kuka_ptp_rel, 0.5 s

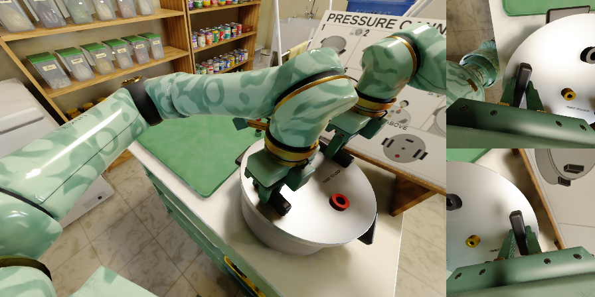R joints 118 28 -100 90 -110 106 -27, 545 -128 177, 0 0 -100, 80 -59 0, 22. L joints 98 12 -73 114 -137 134 106, 376 0 175, -1 -1 -100, 80 -59 0, 22. Torso joints 240. Base. Head 21 46. Camera 185 28 475, 65 24 -72, 35 -94 0

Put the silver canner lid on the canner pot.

R: PTP_REL {A1 -0.74, A2 6.32, A3 1.45, A4 8.56, A5 -2.30, A6 0.99, A7 20.68}
R: GRIP(0.0)
L: PTP_REL {A1 2.48, A2 5.38, A3 -3.12, A4 -1.32, A5 4.96, A6 -5.69, A7 -21.03}
L: GRIP(0.0)
